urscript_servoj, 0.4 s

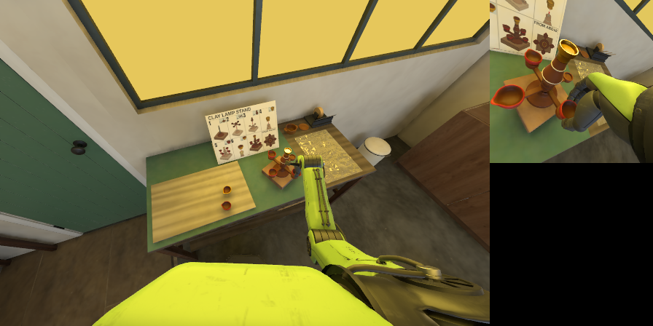R joints 16 9 80 -65 18, 566 -249 958, -8 3 -100, 95 -30 -9, 36, tips 15 20 124, 23 72 125, 7 71 125, -10 43 56. Torso joints 930. Base. Camera 122 2 1674, 56 2 -83, 3 -100 0
servoj([0.2871, 0.1627, 1.3892, -1.1428, 0.3073])
rq_move(159)
set_thumb([0.015, 0.020, 0.124])
set_index([0.023, 0.072, 0.125])
set_middle([0.007, 0.071, 0.125])
set_ring([-0.010, 0.043, 0.056])
set_torso([0.930])
set_base([0.000, 0.000, 0.0000])

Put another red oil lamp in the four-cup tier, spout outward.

servoj([0.3107, 0.1620, 1.3088, -1.0790, 0.3063])
rq_move(199)
set_thumb([0.016, 0.032, 0.122])
set_index([0.023, 0.066, 0.124])
set_middle([0.007, 0.065, 0.124])
set_base([0.000, 0.000, 0.0001])
